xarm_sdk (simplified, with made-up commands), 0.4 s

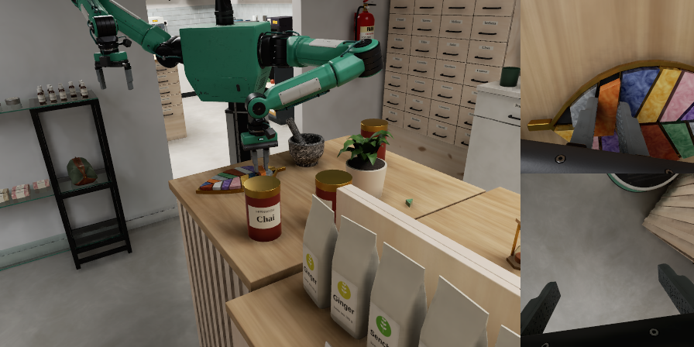R 393 -311 289, 0 0 -100, 0 100 0, 110. L 489 273 51, 1 1 -100, 53 -85 0, 22. Base. Camera 1642 685 581, -86 -31 -41, -32 95 -5
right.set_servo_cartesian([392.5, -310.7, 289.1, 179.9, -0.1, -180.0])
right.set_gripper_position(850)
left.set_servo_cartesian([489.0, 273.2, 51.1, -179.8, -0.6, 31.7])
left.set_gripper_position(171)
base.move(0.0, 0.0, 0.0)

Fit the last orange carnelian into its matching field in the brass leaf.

right.set_servo_cartesian([392.6, -310.7, 289.1, 179.9, -0.1, -180.0])
left.set_servo_cartesian([489.7, 273.6, 40.9, -179.8, -0.6, 31.7])
left.set_gripper_position(0)
